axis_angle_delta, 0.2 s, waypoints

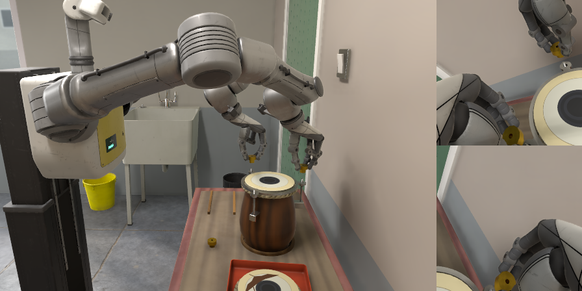R 690 -21 271, 0 0 -100, 87 50 -1, 21, tips 16 32 134, 26 69 135, 7 70 135, -11 47 60. L 546 67 268, 0 -1 -100, -90 -43 1, 21, tips 16 -32 134, 25 -69 135, 7 -69 135, -11 -46 60. Base. Camera 481 -928 595, -4 96 -28, 100 4 -1

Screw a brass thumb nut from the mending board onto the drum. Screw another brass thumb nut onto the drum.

right position: 0.1 0.0 -0.1; rotation: 0.08 -0.99 -0.12 0.4; gripper: 0.6; thumb: 0.0 1.1 -0.3; index: -0.1 -0.7 -0.2; middle: 0.0 -0.5 -0.2; ring: 0.0 -0.1 0.0
left position: -0.1 -0.1 0.0; rotation: 0.04 0.00 1.00 19.3; gripper: 0.6; thumb: 0.0 -1.2 -0.3; index: -0.1 0.7 -0.2; middle: 0.0 0.5 -0.2; ring: 0.0 0.0 0.0
base: 0.0 0.0 0.0
